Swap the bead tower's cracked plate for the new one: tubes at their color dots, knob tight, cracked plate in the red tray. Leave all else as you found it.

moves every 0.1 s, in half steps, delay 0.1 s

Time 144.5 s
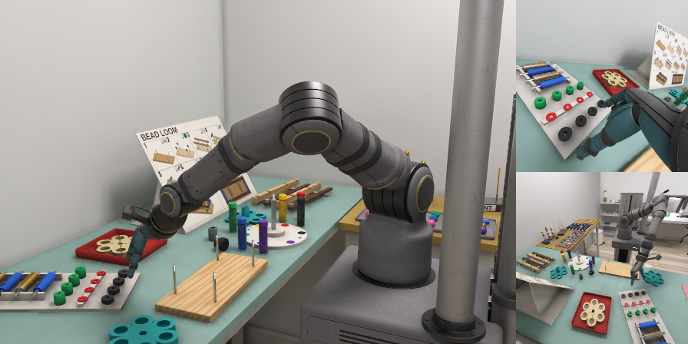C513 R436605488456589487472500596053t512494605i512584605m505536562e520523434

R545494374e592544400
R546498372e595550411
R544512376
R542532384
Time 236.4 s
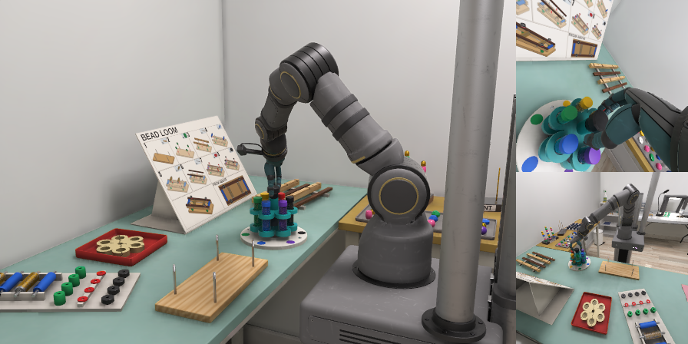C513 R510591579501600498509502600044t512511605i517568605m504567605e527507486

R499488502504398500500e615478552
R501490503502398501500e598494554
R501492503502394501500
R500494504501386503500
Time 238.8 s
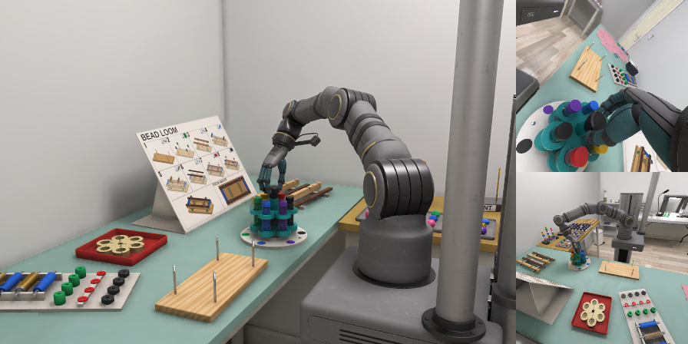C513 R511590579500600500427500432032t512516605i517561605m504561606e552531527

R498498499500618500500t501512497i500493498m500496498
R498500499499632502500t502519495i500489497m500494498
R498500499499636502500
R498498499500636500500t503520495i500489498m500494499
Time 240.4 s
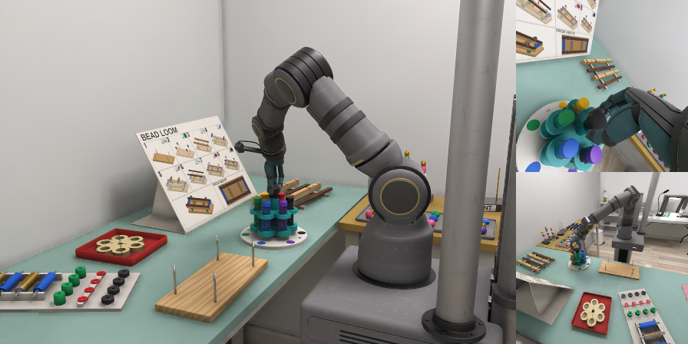C513 R511590579498600499540502592029t513518604i518560605m503559604e522511484

R497500501500636496500i499490498m500496499
R497500501499636497500
R500500500499630497500
R500502500497618496500t503515497i500491498
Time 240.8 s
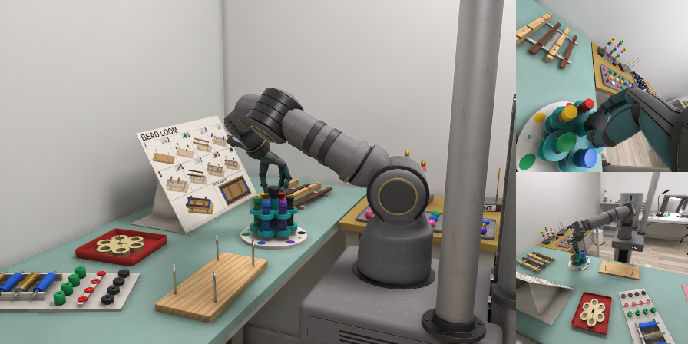C513 R510589580499600501593501536029t512518604i517560605m503559605e509529490

R501502498497592496500
R501502498497556498500t503514497i500492498m501496499
hold
Rt504513497
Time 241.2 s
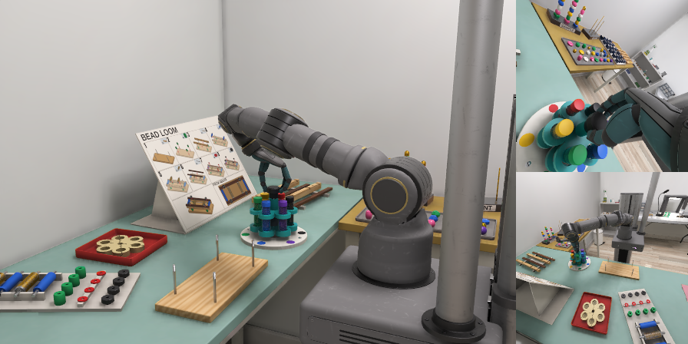C513 R511590580500600501599500487029t512518604i517560605m503560605e513540507

R498500499
Rt503514497
Rt503516497i500491498m500495499
Rt502514497i500491498m500496499
Rt501506499i500496499m500498499
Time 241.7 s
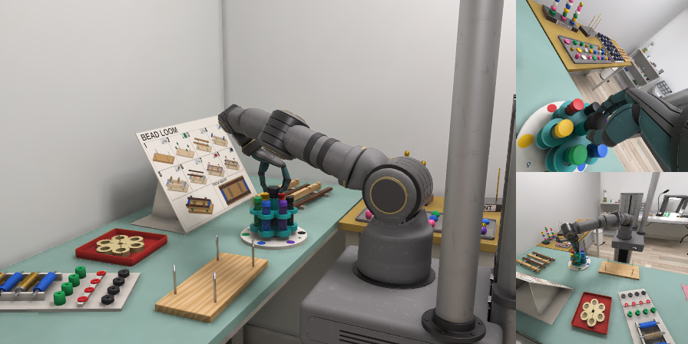C513 R511590579500600500599500486029t513518604i518560605m503560605e514541508

Rt500499500i499500500m500501500
Rt500498500i500501500
R500500500500498500500t500498500i500502500m500502500
R500500500500478500500t500498500i500502500m500502500
R499500502500448500500t500496500i500505500m500505500
R498500499500414500500t500495500i500505500m500506500
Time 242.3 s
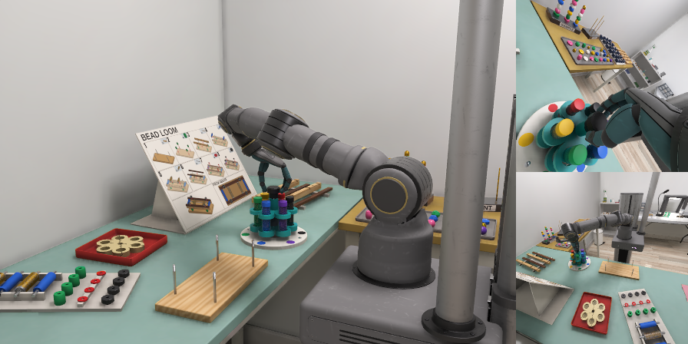C513 R511590580500600500600500492035t512515604i517563605m503562605e514541507

R498500499500386500500t500496500
R497498496501370498500
R497500496501364498500
R497500496501362498500t501500500
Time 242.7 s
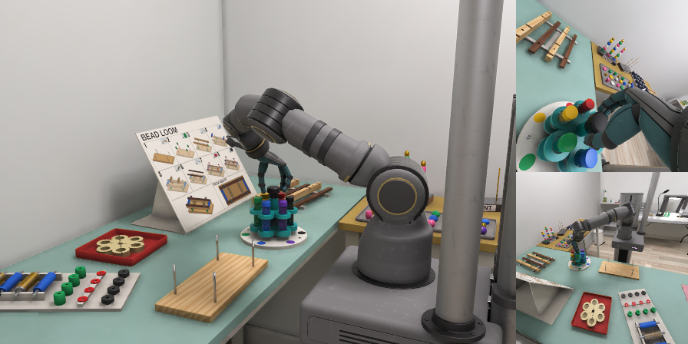C513 R510590580500600500585500553044t512511604i518567605m503568605e509530491

R499502497500362500500
R499502497500368500500
R499502497502374501500
R498498499502382501500
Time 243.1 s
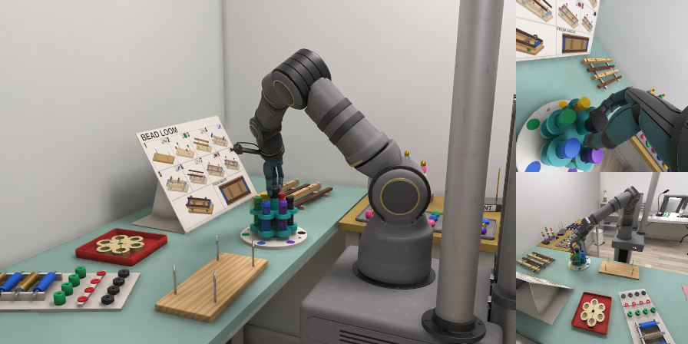C513 R510590579500600498522502598044t513511604i518567605m503568605e521512484

R500492500503390502500e634448556
R501488503503396502500e620470555
R501490503502398501500
R501492503502396501500
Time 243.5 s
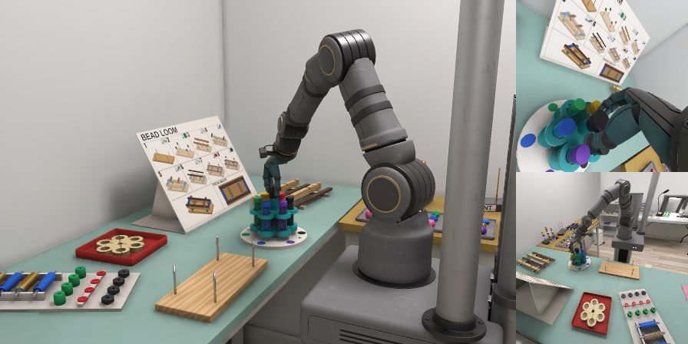C513 R510591578501600499459501591044t513511604i518567605m503568605e542502492

R498494503501390503500
R498494503500378504500
R498496503498370503500
R501498503498364503500
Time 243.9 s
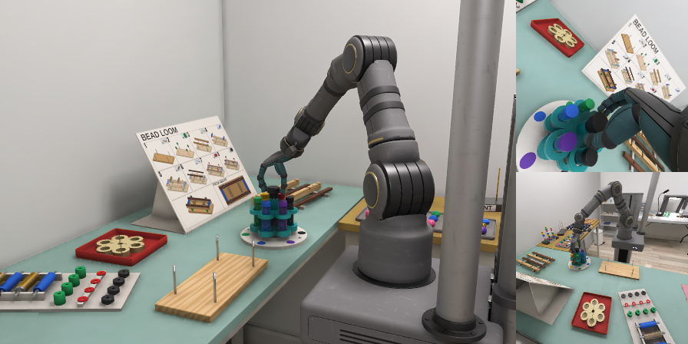C513 R510590578502600500412502547044t513511604i518567605m503568605e555504502

R503500502498362503500
R503500502498362503500
R504500500497368501500
R504500500498382499500
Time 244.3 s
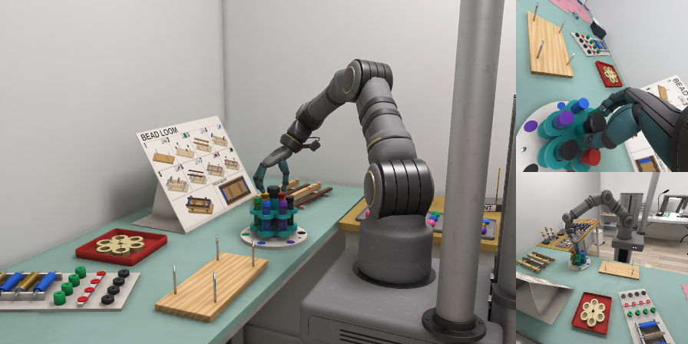C513 R510589579500600501405500469044t513511604i518567605m503568605e557516517

R503502499498406499500
R503500499498442499500
hold
hold
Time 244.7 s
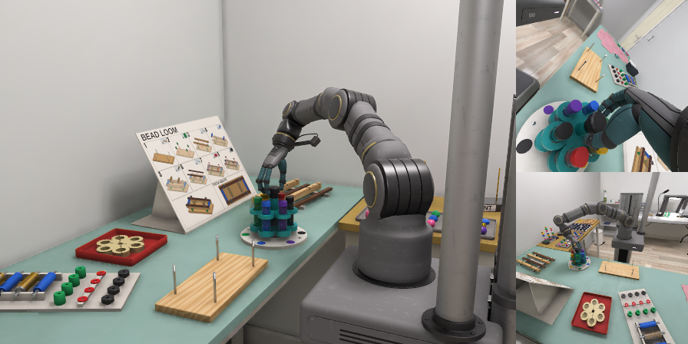C513 R511590579500600500432500427044t513511604i518567605m503568605e552532527

hold
hold
Rt500504500i500496500m500496500
R499500502502500501500t500505500i500495500m500495500
Rt500505500i500495500
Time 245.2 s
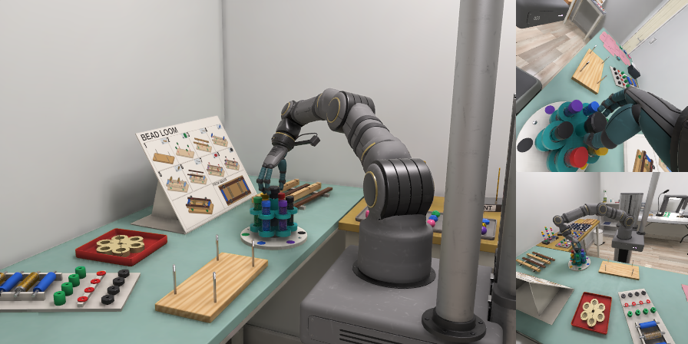C513 R511590579500600500433500426041t513512604i518566605m503566605e551533527

R500500500500504500500t500505500i500495500m500495500
R498498499500530500500t500504500i500496500m500495500
R498498499500560500500t500504500
R498498499500594500500t500505499i500497499m501500500
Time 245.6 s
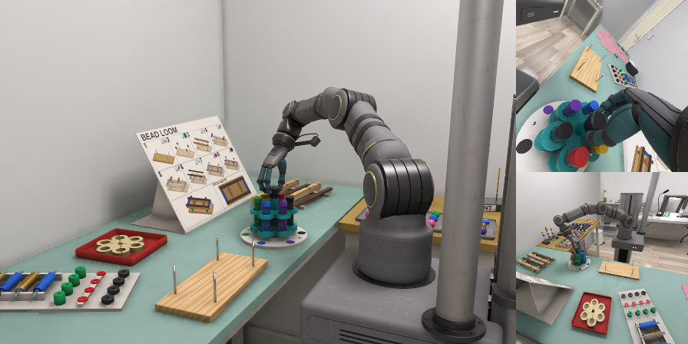C513 R511590579500600500427500432032t513516605i518561605m503560605e552532527

R498500499500616500500t501512497i500493498m500499499
R498500499500630500500t501517496i500490498m500497499
R498498499500636500500t502517496m500496499
R498498499500638500500t502518496i499490498m500496499
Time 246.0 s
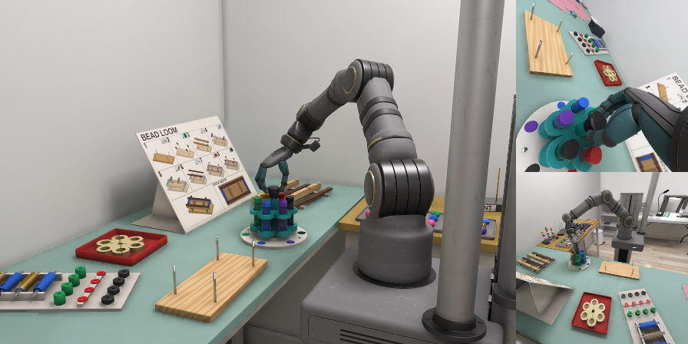C513 R510590579501600500400501491030t512517604i518559605m503560605e558516517

R498500499502636501500t503520495i499488497m500494498
R498500499502630501500
R498500499500622500500t503519495
R498502499500612500500t503518496
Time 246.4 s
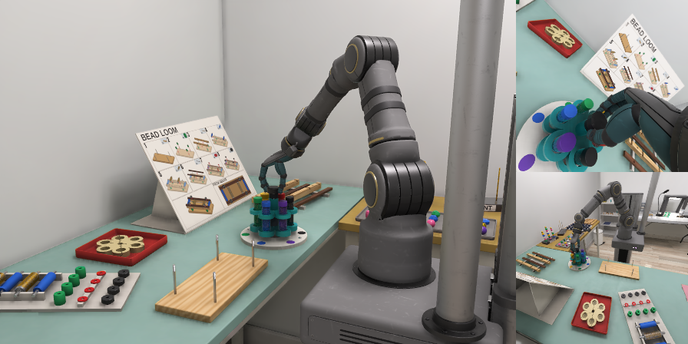C513 R510590579501600499423501564029t512519604i518560605m503560605e556504503

R497502501502602501500
R496502500502594501500t503516496m501494499
R497502501501596498500t502515497i499488498e382526441
R497502501499606497500t502514497i499489498m500495499
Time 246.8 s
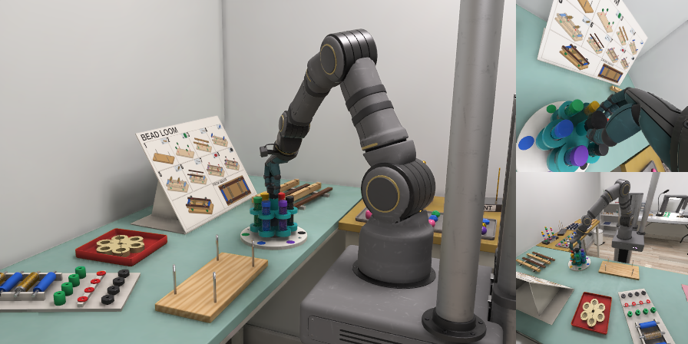C513 R510590579499600499473501596029t513519604i518560605m503560605e543502493

R499500502500616496500t502513497
R498500503502626497500t502512498i499490498m500495499
R498500503503632495500t501511498
R497500501500636496500i499491498m501497500
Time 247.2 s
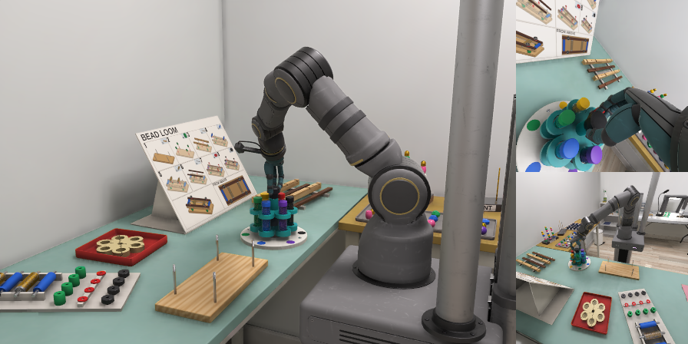C513 R510590579498600499539502592029t514518605i518560606m503559605e522511484

R497500501500636496500t501511498i500493499m500498500
R497502501499638497500t501510498i500494499
R500502500499632497500t502509498i500495499m500498499
R500502500497618496500t503507499i500496499
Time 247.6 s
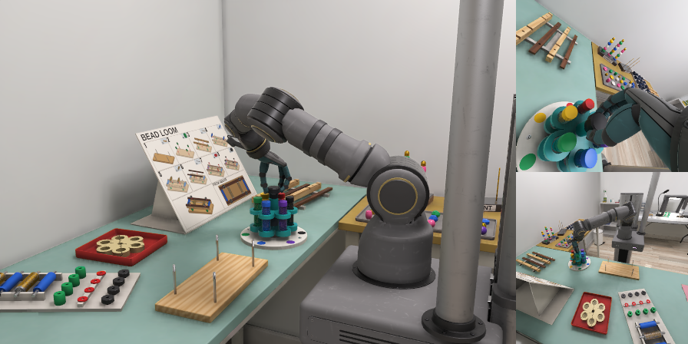C513 R510590580498600501593501536030t512517605i518559606m503560605e509529491

R501502498497592496500t504506499m500499499
R499502497497554498500t504507499m500498500
R499502497497524498500t504510498i499494498m500497499
Rt504512497i499492498m501496499
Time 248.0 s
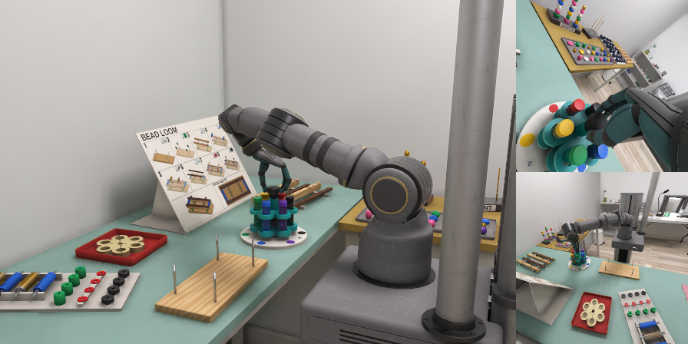C513 R511590580500600501599500487030t512517605i518560606m503560605e513540507

Rt503513497
Rt503515497i500490498m501496499
R500500500500500500500t502515497
Rt501506499i500496499m500498499
Rt500499500i499500500m500501500
Rt500498500i499501500
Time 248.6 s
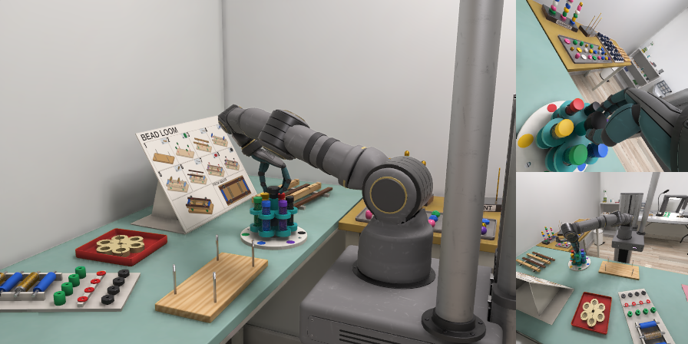C513 R511590579500600500599500486031t514517604i518560605m503560605e514541508

R499500502500498500500t500498500i500502500m500502500
R499500502500476500500t500498500i500503500m500503500
R497500501500448500500t500496500i500505500m500506500
R498500499500414500500t500496500i500505500m500506500
R499498497501388498500
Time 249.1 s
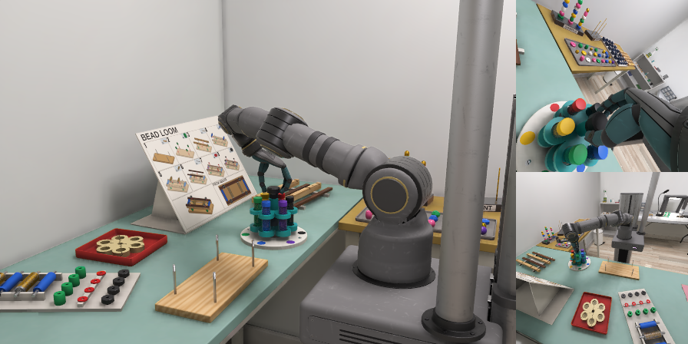C513 R510590580500600500600500497037t513514604i518564605m503564605e512539505

R499498497501370498500t499498500
R497500496501364498500
R497502496501362498500
R499502497501362498500
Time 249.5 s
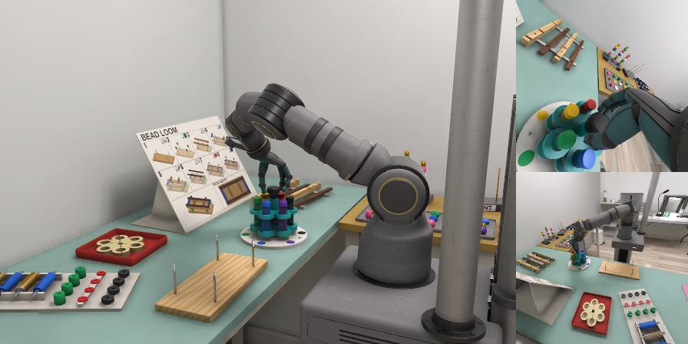C513 R510590580500600500579500561043t513511604i518567605m503568605e510525488

R499502497500366500500
R499500497500372500500
R498498499502382501500
R498492499503390502500e633450553
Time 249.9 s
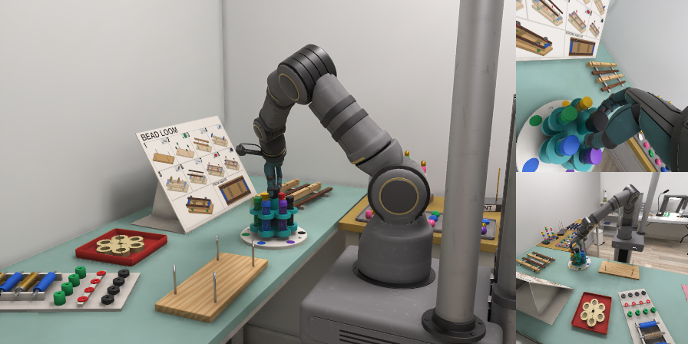C513 R510591579501600498513502599044t513511604i518567605m503568605e526508486

R499490502503398502500e619472554
R501490503502398501500e606490556
R501492503502396501500e591504559
R500492504501388503500
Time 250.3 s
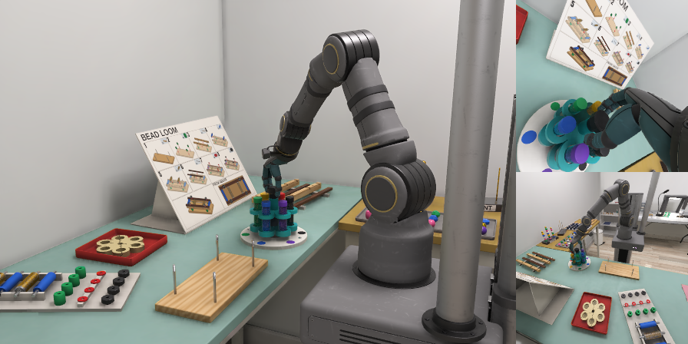C513 R510591578502600499453502588044t513511604i518567605m503568605e546502495

R498494503500378504500
R500496504500370504500
R501498503498366503500
R503498504498364503500
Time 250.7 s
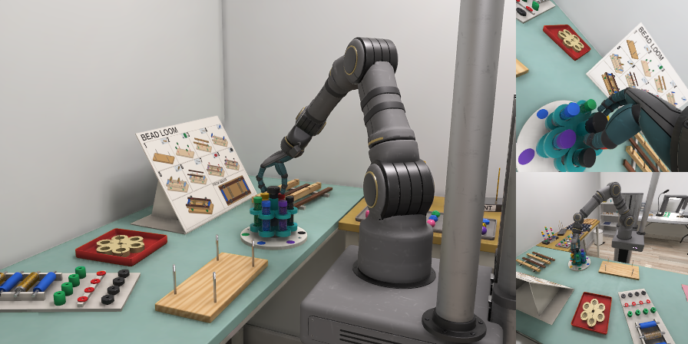C513 R510590578502600501408502539044t513511604i518567605m503568605e557506506

R503500502497362501500
R503500502497368501500
R504502500498382499500
R503500499498406499500
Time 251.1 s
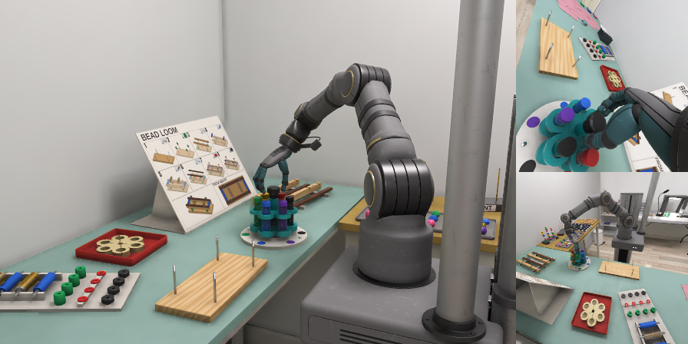C513 R510590579500600501408501461044t513511604i518567605m503568605e557520521

R503500499498442499500
hold
R501500498500492500500
hold
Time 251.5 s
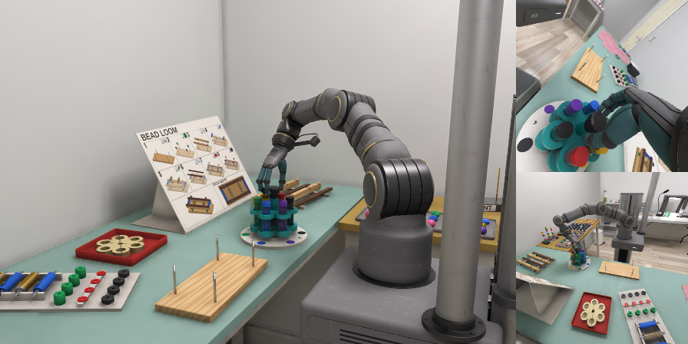C513 R511590579500600500432500426044t513511604i518567605m503568605e552533527

R500498500
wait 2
Rt500502500i500499500m500499500
Rt500506500i500495500m500495500
hold
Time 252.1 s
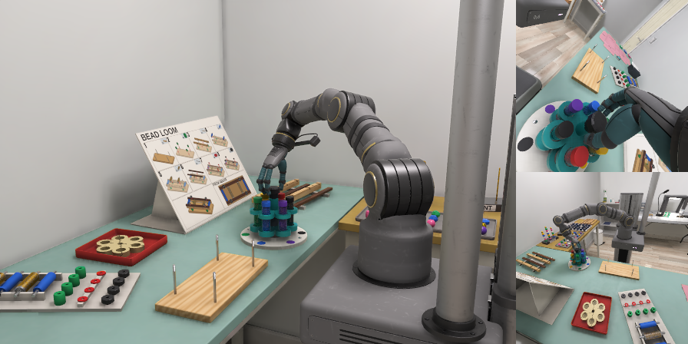C513 R511590579500600500433500426043t513512604i518567605m503568605e552533527

R498500499500504500500t500505500i500495500m500495500
R498500499500528500500t500504500i500495500m500495500
R498498499500558500500t500501500i500499500m500501500
R498498499500594500500t501508499i500496499m500499500
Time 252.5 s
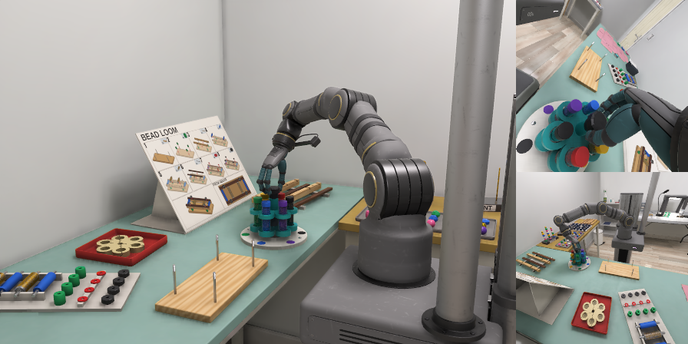C513 R511590579500600500427500432032t512516605i518561605m503561605e552532527

R498498499500618500500t502514497i500492498m500498499
R498498499500632500500t502517496i500491498m500496499
R497500498500636500500t502517496i499491498m500496499
R497500498502636501500t502517495i499490497
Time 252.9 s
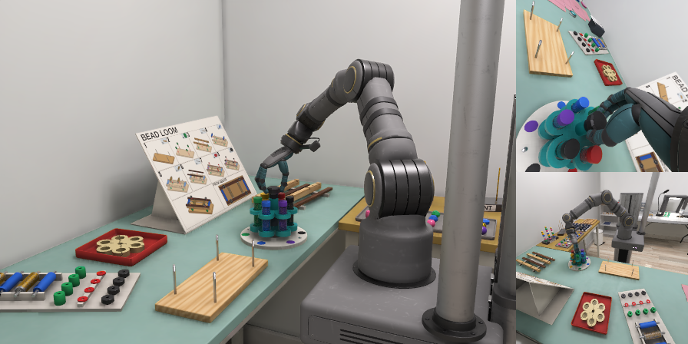C513 R510590579501600500400501492030t512518604i518560605m503560605e558516517

R497500498502636501500t503519495i499488497m500495499
R498500499502630501500
R498500499500622500500
R497500501500612500500
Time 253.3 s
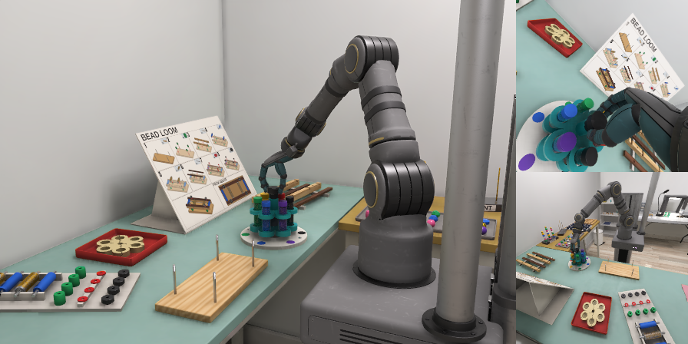C513 R510590579501600500423501564029t512519604i518560605m503560605e556504503

R496500500502602501500
R496500500502596501500
R496502500500598500500e383526442
R497502501501606498500
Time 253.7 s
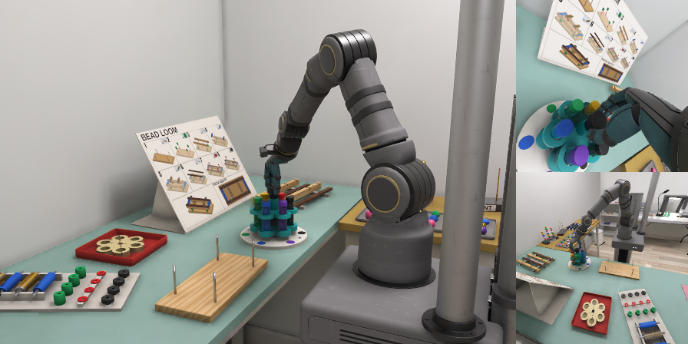C513 R510590579499600499473501596029t512519604i518561605m503560605e543502492

R496500503502614497500
R496500503503624495500
R496498503502632497500
R498500503500636496500
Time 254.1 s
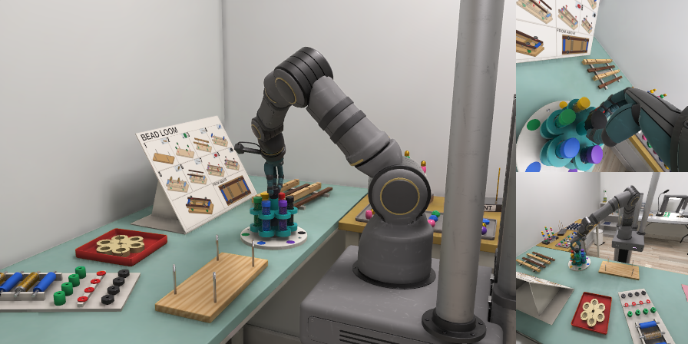C513 R510590579499600499539501592029t513519604i518560605m503560605e522511484

R498500503499638497500
R499500502499638497500
R500500500499632497500t502517496i500489498
R500500500497616496500
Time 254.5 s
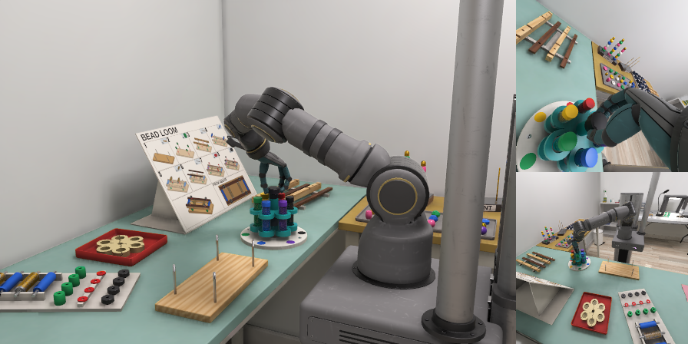C513 R510590580499600501593501536029t512518604i518560605m503560605e509529491

R501500498497590496500t504516497i500490498m501496499
R501500498497556498500t504515497
Rt505513497i499491498
R500500500498508499500t504512497i499492498m500497499
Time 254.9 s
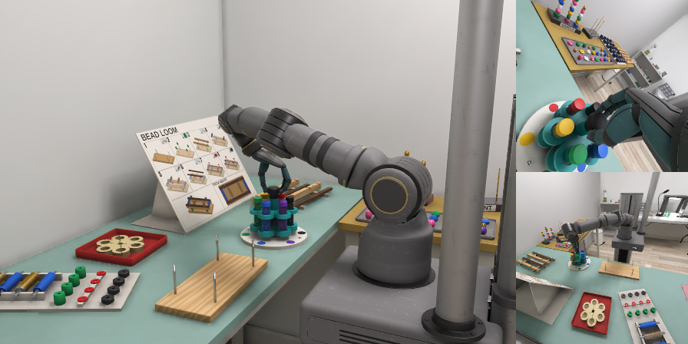C513 R511590580500600501599500487029t511518604i518560605m504560605e513540507

Ri499493498
hold
Rt503512498
Rt501505500i500497500m500499500
Rt500499500i500500501m500501500
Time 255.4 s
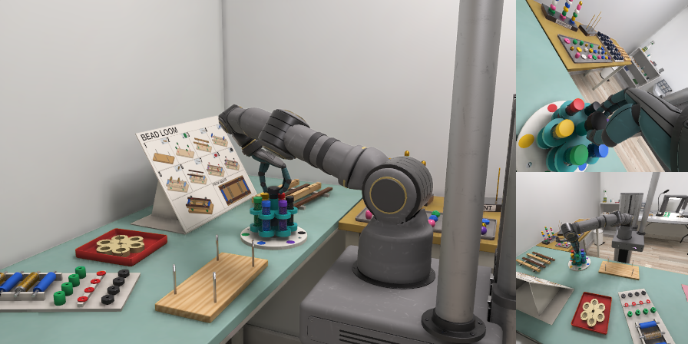C513 R511590580500600500599500485031t512517605i518560606m503560605e514541508

Rt500499500i500501500
R498502499498496499500t500498500i500502500m500502500
R498502499500478500500t500498500i500502500m500503500
R498500499500450500500t501496500i500505500m500505500
R498498499500420500500t501495500i500505500m500505500
R498498499501394498500
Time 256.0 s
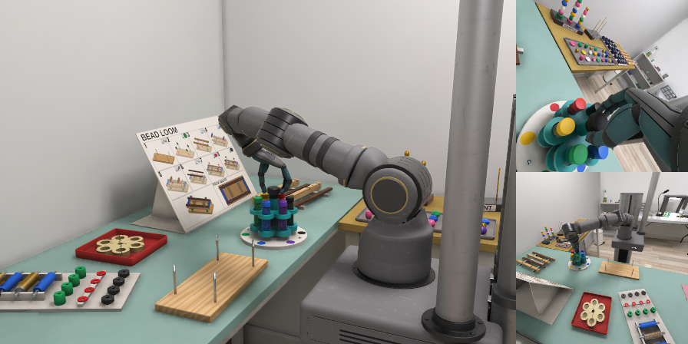C513 R510590580499600500600501496036t512514605i518563606m503564605e513539505

R498500499501380498500t501498500m500502500
R497500496501376498500i500501500
R497500496501384498500
R499500497501400498500
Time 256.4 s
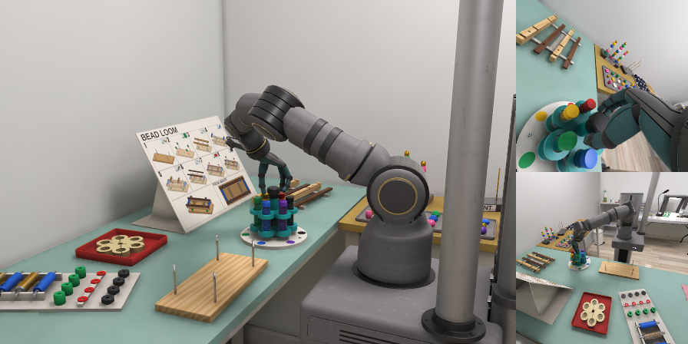C513 R510590580499600500582501557044t513511605i518567606m503567605e510526489

R498500499501432498500
R498500499501462498500
hold
hold
